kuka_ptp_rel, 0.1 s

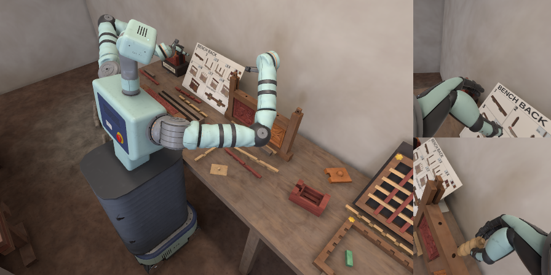R joints 73 55 -24 92 102 -111 56, 598 -225 331, 0 1 -100, 94 34 1, 18, tips 12 23 104, 20 54 105, 5 53 105. L joints 124 88 -125 129 52 -85 -152, 561 339 301, 84 -23 -50, -26 -96 0, 70, tips 13 2 104, 20 -80 105, 6 -80 105. Torso joints 213. Base. Camera -245 -777 1001, 46 52 -72, 75 -66 0

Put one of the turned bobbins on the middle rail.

R: PTP_REL {A1 -0.63, A2 -0.05, A3 -0.01, A4 0.49, A5 -0.77, A6 0.50, A7 -0.23}
R: GRIP(3.3)
L: GRIP(69.7)
